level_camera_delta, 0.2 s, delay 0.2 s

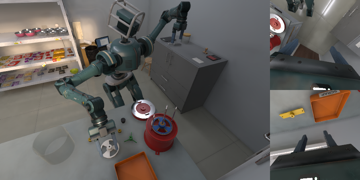R -107 561 235, 29 74 -61, 90 0 43, 57. L 325 335 972, 0 100 0, 70 0 72, 110. Base. Camera 775, 1 66 75, 100 -1 0

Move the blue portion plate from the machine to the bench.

R564438551500500500500 L500500500 B500500500
